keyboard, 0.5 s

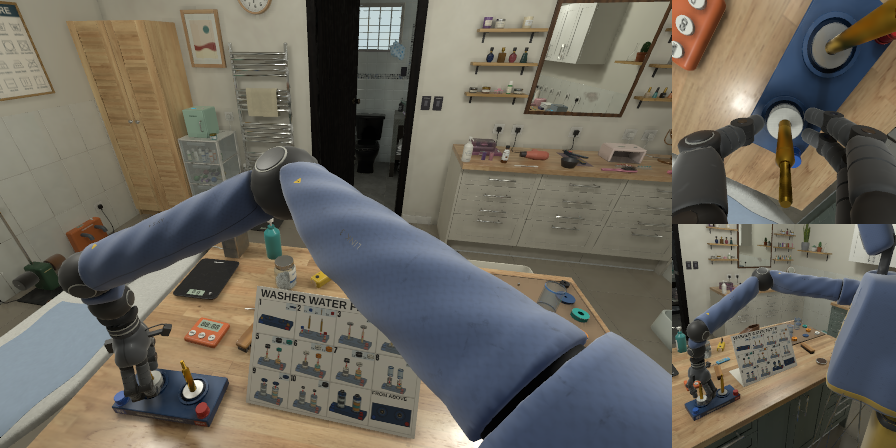R -472 731 468, -1 100 0, 34 0 -94, 52, tips 0 -38 177, 15 36 178, -15 36 178. Base. Camera 795, 0 51 86, 100 0 0

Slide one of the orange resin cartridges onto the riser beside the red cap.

> r38 w1 z3
